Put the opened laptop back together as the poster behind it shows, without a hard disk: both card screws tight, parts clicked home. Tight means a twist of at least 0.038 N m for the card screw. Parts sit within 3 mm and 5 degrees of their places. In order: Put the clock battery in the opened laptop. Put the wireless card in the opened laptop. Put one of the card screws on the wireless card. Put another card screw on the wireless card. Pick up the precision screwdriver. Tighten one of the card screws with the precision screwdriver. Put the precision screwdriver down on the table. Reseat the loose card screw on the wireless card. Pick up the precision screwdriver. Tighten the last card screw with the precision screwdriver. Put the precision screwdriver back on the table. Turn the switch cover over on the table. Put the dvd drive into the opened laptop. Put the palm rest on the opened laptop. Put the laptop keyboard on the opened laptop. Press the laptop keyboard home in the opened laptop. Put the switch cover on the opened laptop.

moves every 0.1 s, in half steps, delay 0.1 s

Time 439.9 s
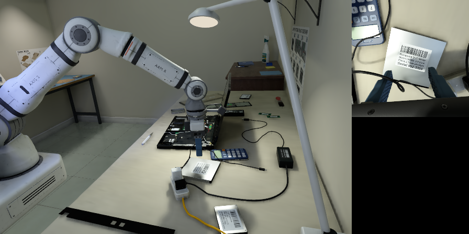C520 R511603437500600500487500401060e433495429

hold
hold
hold
R500500500500494500485
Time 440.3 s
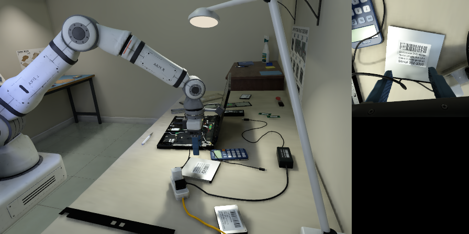C520 R510603437500600500480500402060e433494429

R503502499500488500500
R506506500500478500500
R511508500500470500500
R510508502500466500500
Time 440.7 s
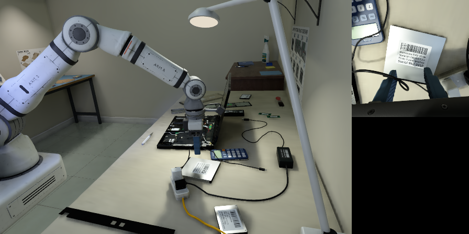C520 R511603437500600500489500401045e433495429

R511510500500464500500
R511510500500462500500
R513510500500462500483
R513510500501462498500
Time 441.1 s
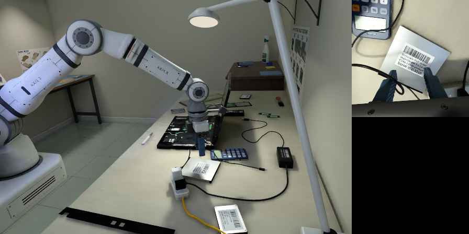C520 R513606437500600500516500401045e435498429

R511512498501462498500
R514512497500464500500
R515514495500464500500
R515516495500462500500
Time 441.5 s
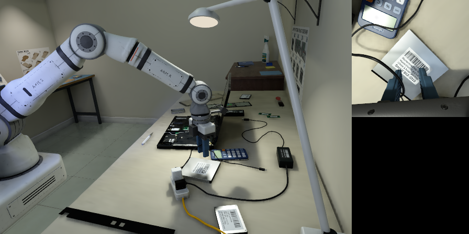C520 R516608437500600500546500411028e438502429

R515514495500462500500
R515514495500464500500
R513514494500468500500
R508510495500476500500
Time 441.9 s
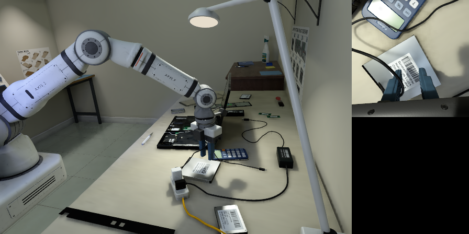C520 R520612436500600500568500427028e440506428

R505506498500484500500
R503502499
hold
hold
